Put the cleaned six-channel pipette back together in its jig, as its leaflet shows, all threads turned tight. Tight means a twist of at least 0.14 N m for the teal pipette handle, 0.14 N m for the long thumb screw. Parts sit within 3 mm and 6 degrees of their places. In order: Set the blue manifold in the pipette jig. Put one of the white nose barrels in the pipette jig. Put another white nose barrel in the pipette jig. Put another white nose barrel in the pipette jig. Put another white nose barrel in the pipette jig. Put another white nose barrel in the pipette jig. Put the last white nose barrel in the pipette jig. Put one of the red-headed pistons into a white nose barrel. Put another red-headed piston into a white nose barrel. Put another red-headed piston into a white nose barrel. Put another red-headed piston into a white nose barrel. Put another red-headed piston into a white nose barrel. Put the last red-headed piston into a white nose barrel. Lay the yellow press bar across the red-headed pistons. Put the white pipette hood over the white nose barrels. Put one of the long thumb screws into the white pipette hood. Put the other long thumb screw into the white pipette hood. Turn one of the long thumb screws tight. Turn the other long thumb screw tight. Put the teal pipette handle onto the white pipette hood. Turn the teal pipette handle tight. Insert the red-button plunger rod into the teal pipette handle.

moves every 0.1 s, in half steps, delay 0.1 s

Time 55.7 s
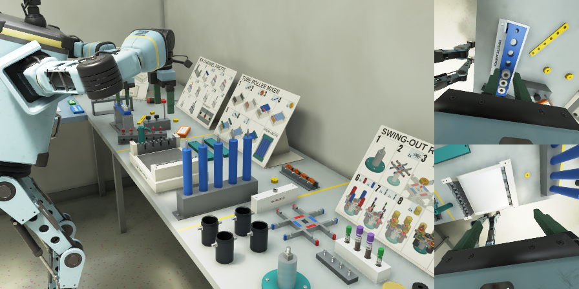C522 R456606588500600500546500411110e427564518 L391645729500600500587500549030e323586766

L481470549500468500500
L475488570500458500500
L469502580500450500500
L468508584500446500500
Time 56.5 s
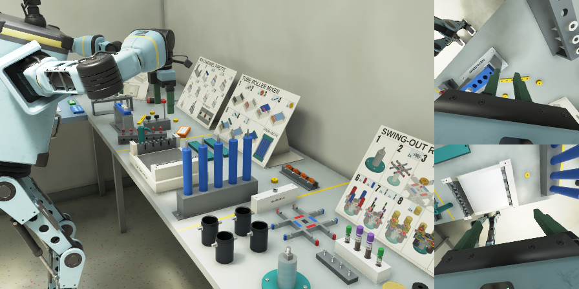C522 R456606588500600500546500411110e427564518 L379643761500600500533500594030e302583768

L467508587500446500500
L469506586500446500500
L468508584500446500500
L468508584502446499500
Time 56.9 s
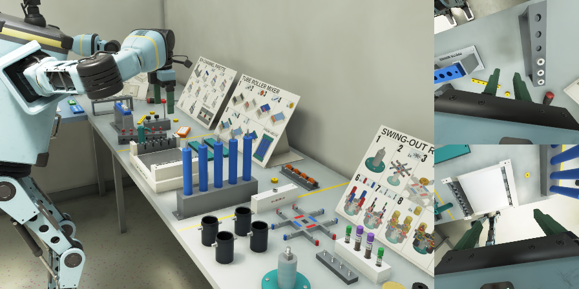C522 R456606588500600500546500411110e427564518 L372645780500600499492501600030e296582767

L469508580502450499500
L475512566502458499500
L481518547500470500500
L489526526500484500500
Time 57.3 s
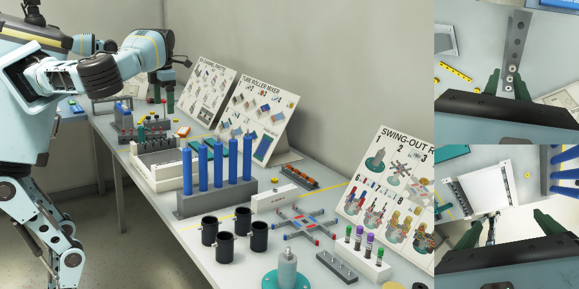C522 R456606588500600500546500411110e427564518 L366648795500600500461500592030e295582767

L497528511501492502500
hold
L500504500
hold
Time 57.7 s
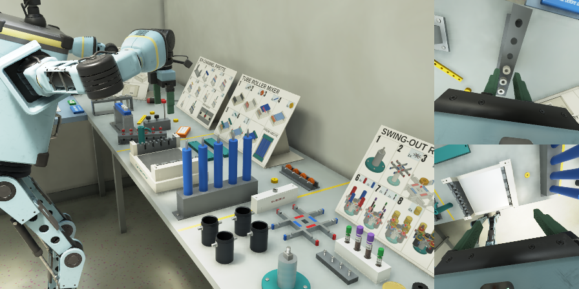C522 R456606588500600500546500411110e427564518 L366651797499600500457500590030e296583767

hold
L500514500
L500528500
L500532500
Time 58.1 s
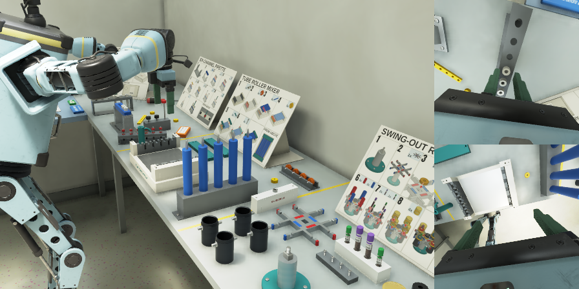C522 R456606588500600500546500411110e427564518 L366654796499600500457500590030e296584767

L500524500501500498500
L500514500
L498504501
hold
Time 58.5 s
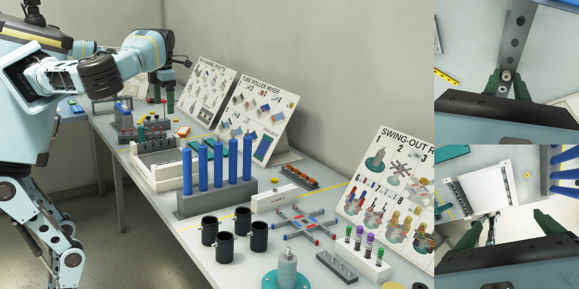C522 R456606588500600500546500411110e427564518 L366658796500600500457500590030e296585767

L500500500500500500470
hold
hold
hold
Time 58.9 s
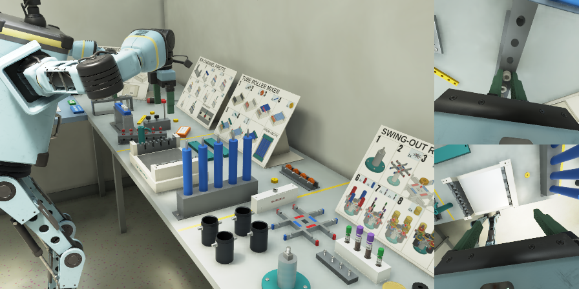C522 R456606588500600500546500411110e427564518 L366658796501600500457500590017e296585767

L500496500
L500482500
L500466500
L500464500
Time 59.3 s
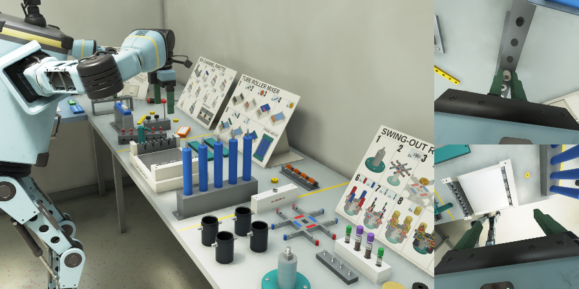C522 R456606588500600500546500411110e427564518 L366654797501600500457500590017e295584767

L499470498
L500482500
hold
L500500500
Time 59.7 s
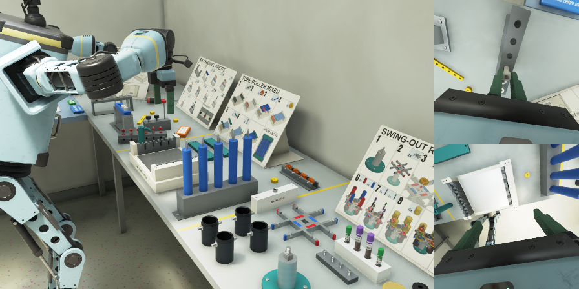C522 R456606588500600500546500411110e427564518 L366650797500600500457500590017e295583767

hold
L500496500
L500478500e501488502
L501454498500502500500
L504430493500506500500
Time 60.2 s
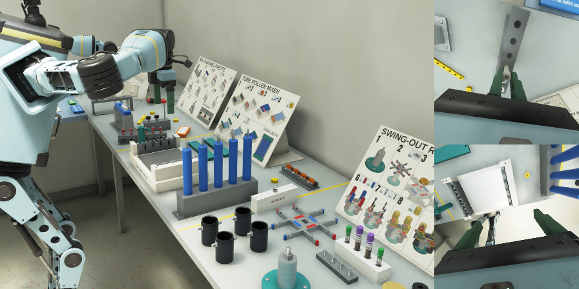C522 R456606588500600500546500411110e427564518 L366646796500600500458500591017e294581767

L508418483498510501500
L514432463498524501500
L522454439501540502500
L528474423501552502500
